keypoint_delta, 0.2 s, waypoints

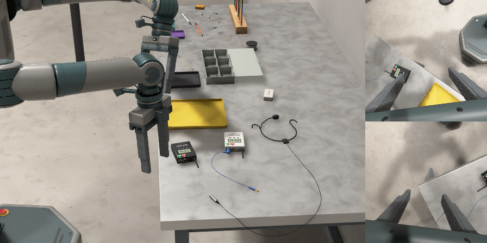R -83 921 1313, 5 100 -6, 51 3 86, 77. L -102 922 1717, -15 88 -46, -70 24 68, 110. Camera 1086, -1 52 85, 100 1 0

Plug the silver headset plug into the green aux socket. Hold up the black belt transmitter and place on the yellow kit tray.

R548534513497500509512499479 L518542486494476429533481499
